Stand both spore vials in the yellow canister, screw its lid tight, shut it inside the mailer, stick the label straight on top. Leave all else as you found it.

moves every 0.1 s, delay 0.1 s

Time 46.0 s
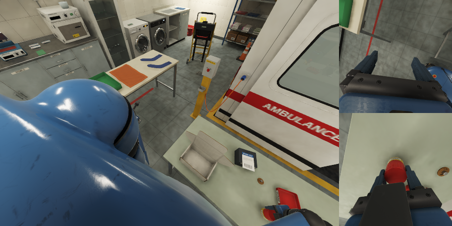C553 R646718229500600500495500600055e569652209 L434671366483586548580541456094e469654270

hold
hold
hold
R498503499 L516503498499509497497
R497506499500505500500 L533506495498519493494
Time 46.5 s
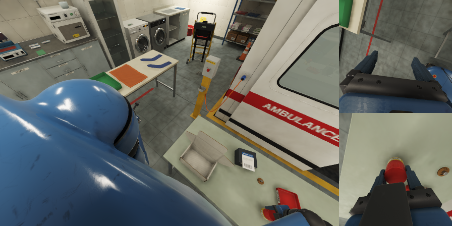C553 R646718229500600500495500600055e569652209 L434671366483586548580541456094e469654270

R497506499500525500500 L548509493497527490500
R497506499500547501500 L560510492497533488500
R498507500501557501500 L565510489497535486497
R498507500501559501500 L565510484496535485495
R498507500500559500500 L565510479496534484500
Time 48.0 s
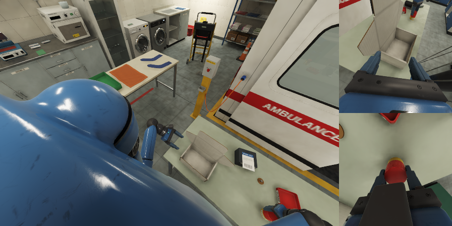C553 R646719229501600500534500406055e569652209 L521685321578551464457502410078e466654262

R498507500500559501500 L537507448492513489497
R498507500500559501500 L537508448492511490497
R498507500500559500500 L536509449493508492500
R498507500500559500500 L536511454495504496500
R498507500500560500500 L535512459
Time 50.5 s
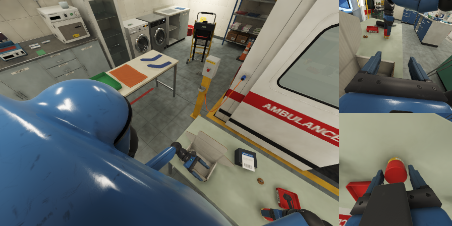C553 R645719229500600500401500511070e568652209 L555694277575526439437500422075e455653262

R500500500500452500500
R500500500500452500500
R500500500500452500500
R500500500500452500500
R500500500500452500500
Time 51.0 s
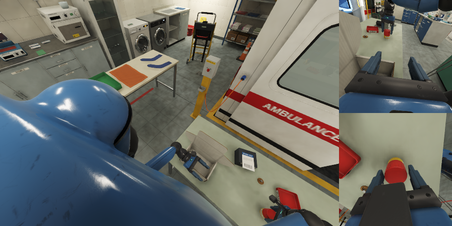C553 R645719229501600500431500427070e568652209 L555694277575526439437500422075e455653262

R500500500499453499500
R500500500499455493500
R501500500500458487500
R500500500503461483500
R500499500506463481500
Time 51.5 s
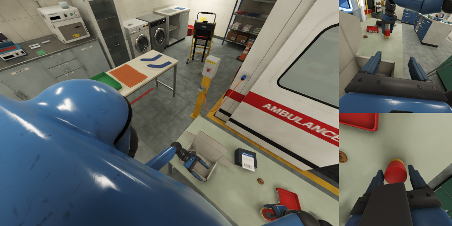C553 R645719229510599502512501401070e562653207 L555694277575526439437500422075e454653262

R501499501508465482500
R501499502509467483500
R501499501509471486500
R501500501508477490460
R501500501505487495460
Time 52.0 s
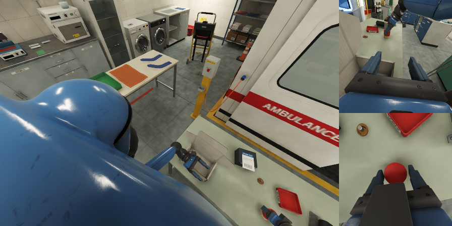C553 R646719230532590531570500428070e549654204 L555694277575526439437500422075e455653262

R500499500502496498460
hold
R499500500500500500460
R500500500499500500490
R500500500499500500490
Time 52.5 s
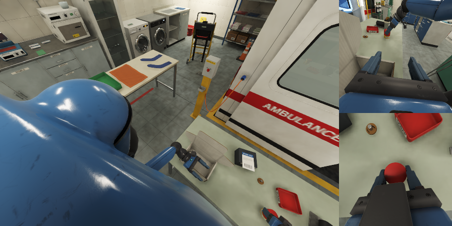C553 R646718230532586539578500437055e549654204 L555694277575526439437500422075e455653262

R500500500500500500490
hold
hold
hold
L500500500
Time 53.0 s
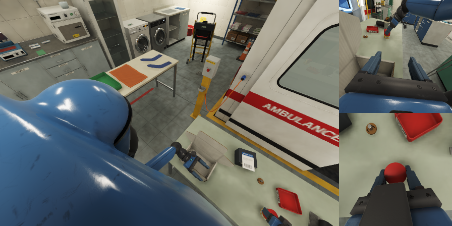C553 R646718230532586539578500437055e549654204 L555694277575526439437500422075e455653262

hold
hold
hold
R499493500
R497486502500498501500
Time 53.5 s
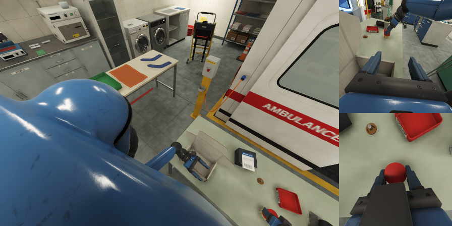C553 R646718230532586539578500437055e549654204 L555694277575526439437500422075e455653262

R487485511500489500500
R475488520500479500500
R461489527500470500500
R452488532500464500500
R447485531501461500500
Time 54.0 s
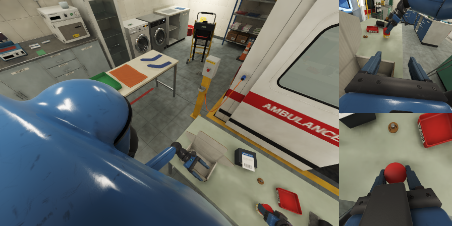C553 R635712238519587546593500462055e545654204 L555694277575526439437500422075e455653262

R445482527501460501500
R445480524500459501500
R445479522500460501500
R445478520501463501500
R445478519501466500500
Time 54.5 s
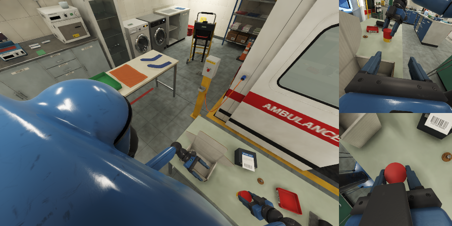C553 R605702252482587546593500536055e540654201 L555694277575526439437500422075e455653262

R446479520500471500500
R447481521500477501500 L501500498
R450483522501485501500 L510504491
R455485522501492501500 L520507484
R466488518 L525508480
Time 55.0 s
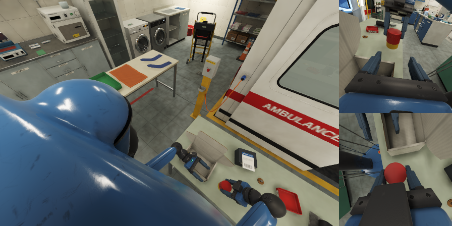C553 R576691263463587532565500576055e538653194 L557695276575526439437500422075e455653263

R477491512 L526508479500500500493
R489495506 L522508482
L517506486500500500460
L510503493500500500460
L502501498500500500460
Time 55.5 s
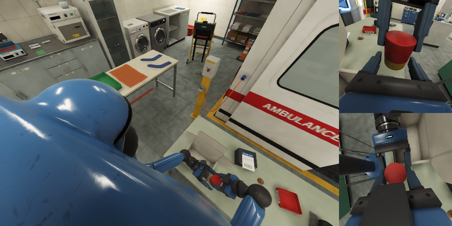C553 R565687269461587532563500577055e538652190 L569699266575526439437500423067e458654269

L499500499500500500460
L499500499500500500490
R500499501 L500499500500500500490
L500500500500500500490
hold
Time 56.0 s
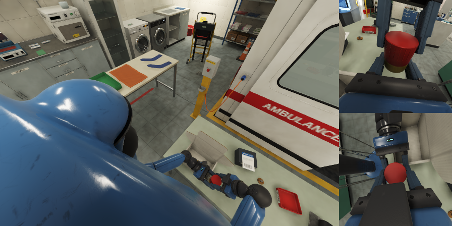C553 R565687269461587531563500577055e538652190 L570699265575526439437500422055e459654270

L500500499
hold
hold
R500500501500508500500
R500500501500516500500
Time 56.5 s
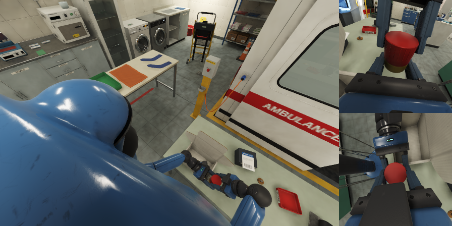C553 R565687269461587531563500577055e538653190 L570699265575526439437500422055e459654270

R500500501501519500500
R500499501501519500500
R500499501500519500500
R501500501500519500500
R501500501501519500500
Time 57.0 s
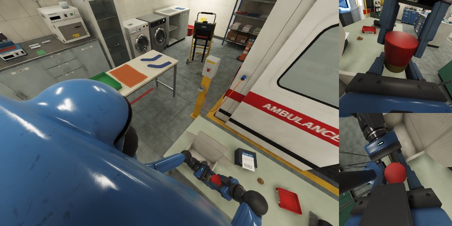C553 R565687269474587542585500552055e533650182 L570699265575526439437500423055e459654270

R501500501501519500500
R501500501500518500500
R501500501500518500500
R501500501501519500500
R501500500501519500500
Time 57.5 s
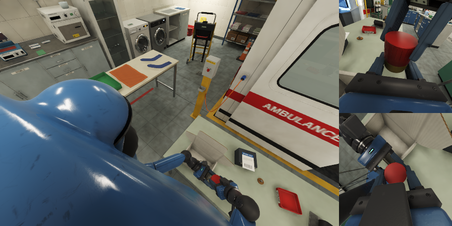C553 R566688270491587549598500519055e531647173 L570699265575526439437499422055e459654270

R501500500500519500500
R501500500500519500500
R501500501500518500500
R501500501501518500500
R501500500501519501500
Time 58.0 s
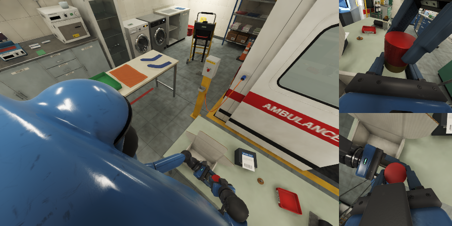C553 R566688270509587549598499483055e537645165 L570699265575526439437500423055e459654270

R501500500500519501500
R501500500500520500500
R501500500500520500500
R501500500500519500500
R501500500500520500500
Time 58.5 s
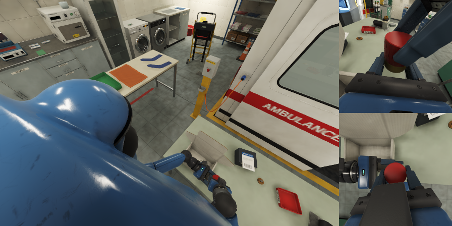C553 R567688269526587543586499449055e547645165 L570699265574526438436500423055e459654270

R501500501501522501500
R500500502502520501500
R499500502502513501500 L502499499501497500490
L503500500501497500490
L504499500500498500490
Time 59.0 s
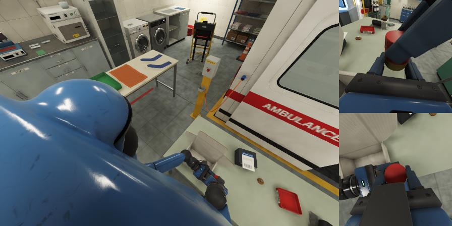C553 R568688269539586533567498426055e553648170 L569699265573526437435500424053e459654270

L504499500500497500500
hold
hold
L500500500500500500500
hold
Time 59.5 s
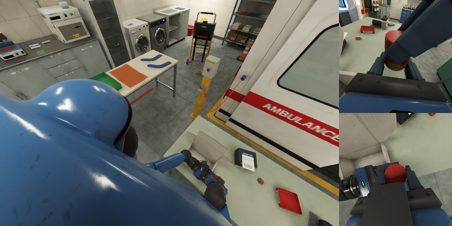C553 R568688269539586533567498426054e553648171 L569699265573526437435500424053e459654270

hold
hold
L500500500500500500500
hold
hold
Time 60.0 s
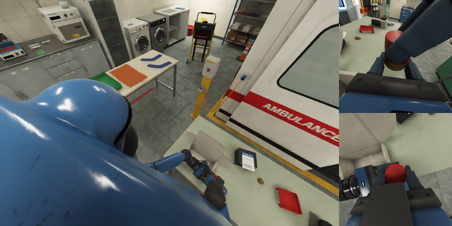C553 R567688269539586533566499425054e553648171 L568700265572527436434500425053e460654270

hold
hold
L501499499500499500524
hold
hold
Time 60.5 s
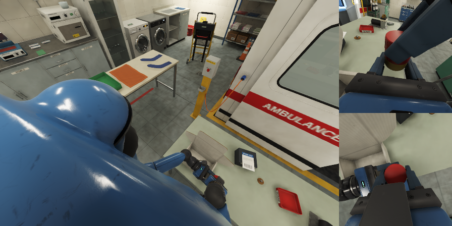C553 R567688269538586533566499425054e553648171 L568699265572527436434499425054e459654270

L500500500
hold
hold
L497498505500498499500
L490494512500497499500
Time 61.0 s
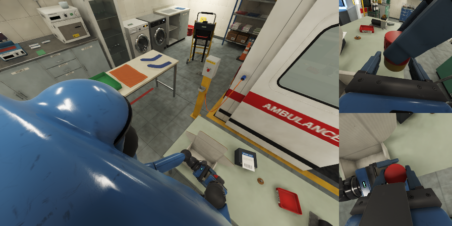C553 R567688269538586533566500425054e553648171 L568699265573527437435500424077e459654270

L478490520501498500500
L466488529502499501500
L461492531510500504500
L462500528521502508500
L465507525528502511500
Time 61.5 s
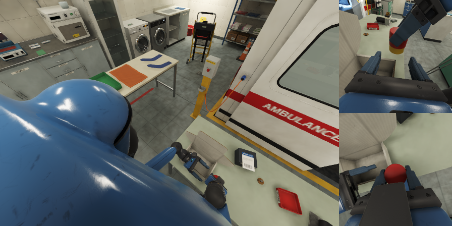C553 R567688269538586533566500425054e553648171 L553695279573536442436506423077e454652262

L468511523531502513500
R497500506500498500500 L469511521531502513500
R491502518500493500500 L470511521531502513500
R483503532500485500500 L470510522531502513500
R476502545499476500500 L470509524532502513500
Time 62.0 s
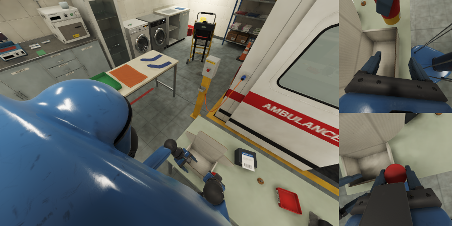C553 R564689275535586536572500430054e553649174 L535701291558577474429531437077e445649252

R473501551500473500500 L469508525532502513500
R474501549500474501500 L467506527531502513500
R479503539500478501500 L469503525527502511500
R487508524500485500500 L475502519520501507500
R493509510501491500500 L483501512512501504500
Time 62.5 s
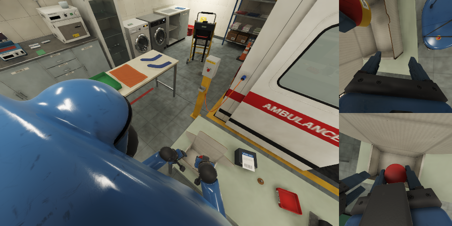C553 R552690298516587547595500468054e551653192 L518704304538590518419543460077e432643248

R497504502 L493500505
R500501499
hold
hold
hold
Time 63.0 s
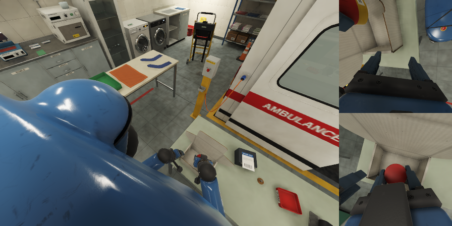C553 R550692300513586549596500473054e550654193 L515704307536590525418543464077e429641247

hold
R500499500
hold
hold
hold
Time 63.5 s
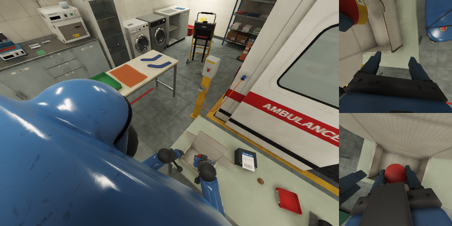C553 R551692300514586549596500473054e551654193 L515704307537590525418543464077e429641247

hold
hold
hold
hold
hold
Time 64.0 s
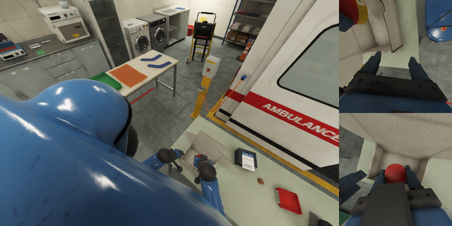C553 R551692300514586549596500473054e551654193 L515704307537590525418543464077e429641247

hold
hold
hold
hold
hold
hold
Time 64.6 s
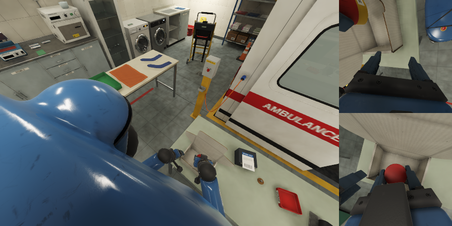C553 R551692300514586549596500473054e551654193 L515704307537590525418543464077e429641247

R502513504
R503527507
R503535506
R502539503
R500535501500500500500
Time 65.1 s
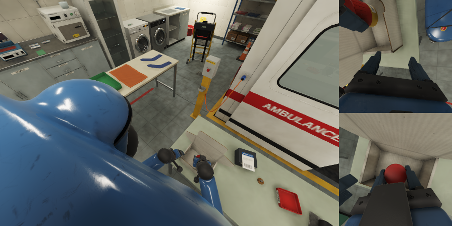C553 R552705303514586548596500473054e550654194 L515704307536590525418543464077e429641247

R500528500
R500520500
R500514499
R500507499
hold
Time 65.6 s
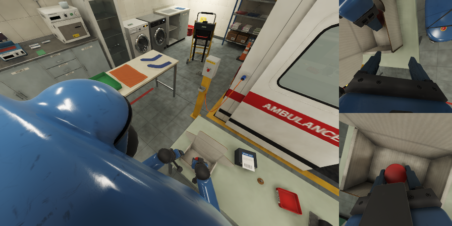C553 R552718303514586548596500473054e550654196 L515704307537590525418543464077e429641247

hold
hold
hold
R500500500500500500518
hold
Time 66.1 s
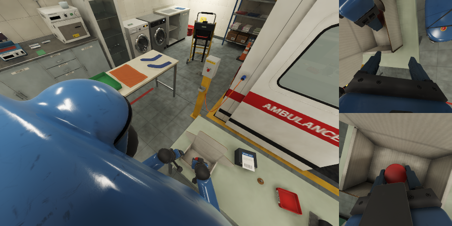C553 R552718303514586548596500473054e550654196 L515704307537590525418543464077e429641247

hold
hold
hold
hold
R499499499 L500500501500500500497
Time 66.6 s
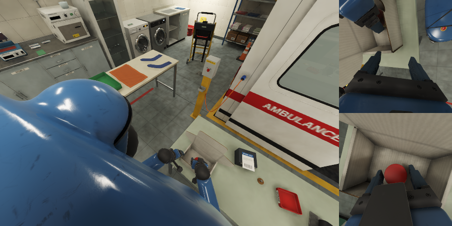C553 R552718303514586548596500473072e550654196 L515704307537590525418543464077e429641247

R499488497 L502500510496499499500
R499475495 L505499521491498497500
R499472495 L504499528487497495500
R499476495 L502500531484497493500
R499478496 L501499532483498492500
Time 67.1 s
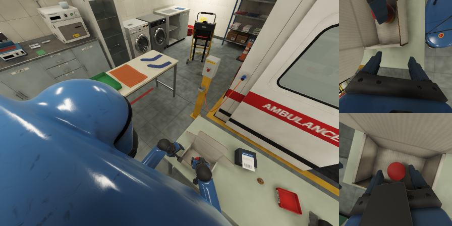C553 R551708301514586549596500473072e551654193 L517704317541590512422542454074e443646244

R500481497498505505491 L501497537480497491495
R501487498496514514500 L502494546474496489500
R504490497494523522484 L506489552470495487497
R508489493493529528500 L512485552469495487500
R512484489492531531494 L520481547469495487500
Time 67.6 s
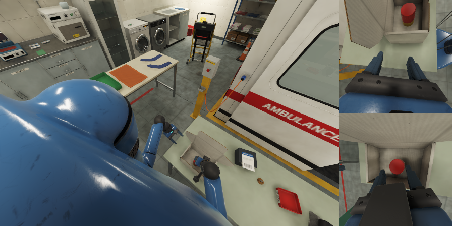C553 R552699298502591540583520449056e550654195 L519700340561576476434531431066e467654271

R515479485492530532500 L527478539469495487500
R518474483493530531495 L533478528471495488500
R520470482493529532500 L540481513475496489500
R522468483493528533494 L541487500481497492500
R524467486493527533500 L533494492491498496500
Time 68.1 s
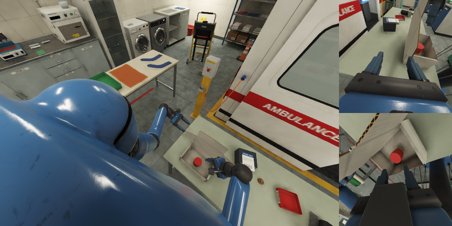C553 R562686290467587536519544412040e547654198 L536689356577538449444503417066e474647309

R525468491493526534500 L521500490
R527471498494524535500 L509502493
R528475506495522535500
R528481516496520535500
R527487523497517533500
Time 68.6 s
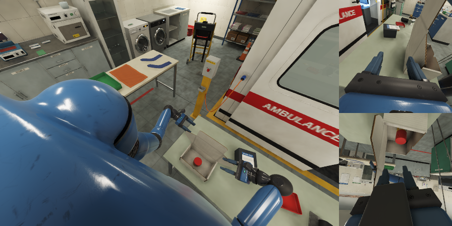C553 R577670289436558551453523415040e553654208 L544689353579534449445500416066e477646310

R522492523499513527500
R515496517500508518500
R507498508500504508500
R501499502500501502500
hold
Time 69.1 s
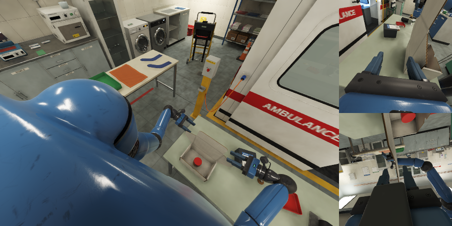C553 R585667297429534561435500424040e563653214 L544689353579534449445500416066e477646309

hold
hold
R493500505
R484500511500501500497
R478500516
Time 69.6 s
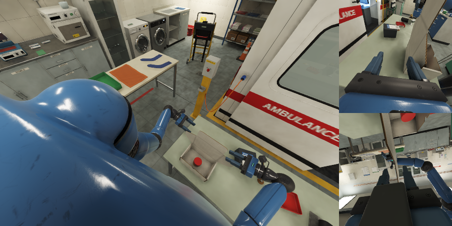C553 R583667299429534561435500424040e562653214 L544689353579534449445500416066e477646309

R476500519
R480500516500500500496
R486500511
R494500506
hold
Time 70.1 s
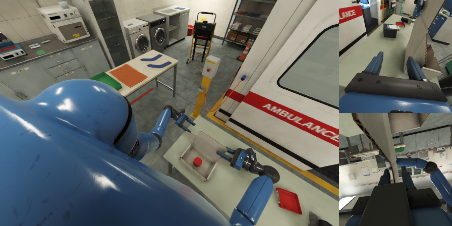C553 R573667307429534562434500425034e559653214 L544689353579534449445500416066e477646309

hold
R500499499500500500473
hold
hold
hold
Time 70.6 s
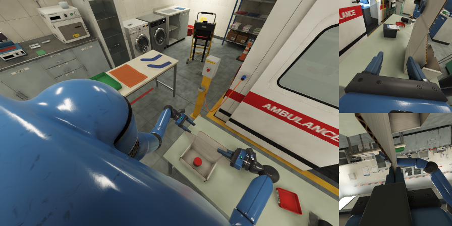C553 R573667307429534562434500425007e559653214 L544689353579534449445500416066e477646310

L499500499
L491499492
L484499483500501500500
L483500474500503500500
L488500468499505500500
L496500465499506500500
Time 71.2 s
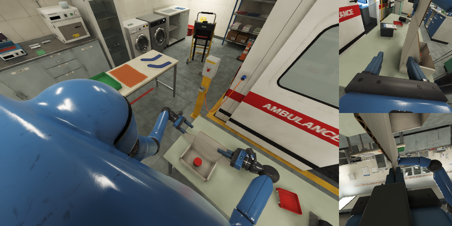C553 R573667307429534561434500425007e559653214 L539689347578535447444500417065e474649302

R500500501 L505500465500506500500
L513500466500505500500
L519500470500505500500
L525500479
L528500488500502500475
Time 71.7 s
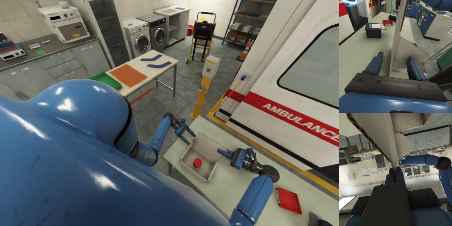C553 R573667307429534561435500424007e559653214 L542689329572535439435500424066e473652291

L523500493
L515500495
L507500497
hold
hold
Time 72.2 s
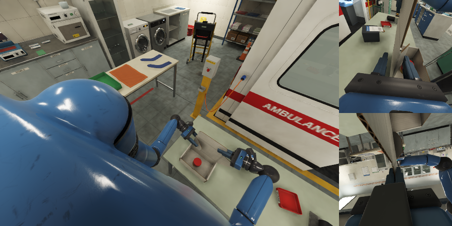C553 R573667307429534562434500425007e559653214 L552689324570535438434500425041e476652291

L500500500500500499467
hold
hold
hold
hold
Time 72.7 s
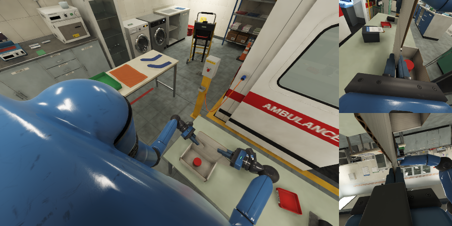C553 R573667307429534562434500425007e559653214 L552689324570534437433500425010e476652291

hold
R500500500500500500523
hold
hold
L500499501
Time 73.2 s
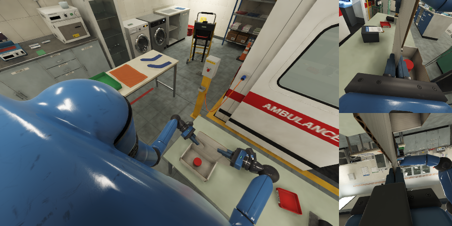C553 R573667307429534561435500424012e559653214 L552689324570534437433500426009e476652291

hold
L500499500500499500500
R506499495500500500507
R517500486
R524500480500500500507
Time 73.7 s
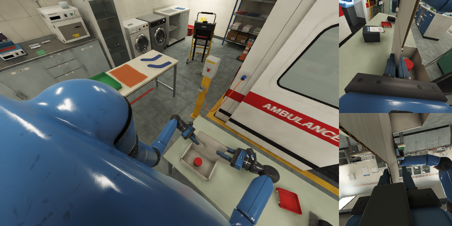C553 R574667306429534561435500424037e559653214 L552689324571534438434500425009e476652291

R525500479
R528502486500501500510
R532506498
R536514507500503500510
R540525509500507500500
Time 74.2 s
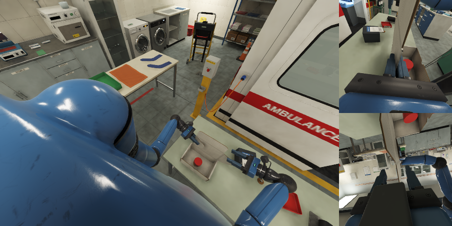C553 R589668299430534562434500425054e566652216 L552689324571534438434500425009e476652291

R534534506500509499500 L500500500
R519540501500508499500
R506542494498506499500
R499530491
R491512488500499498500
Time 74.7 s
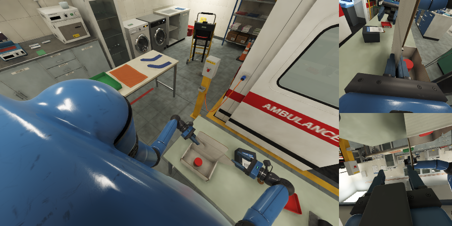C553 R603686301437533571425499434064e573650219 L552689324571534438434500425009e476652291

R479504481500497498500
R469501481500496499500
R463500489500495500500
R461500499500494500500
R462500507500494500500
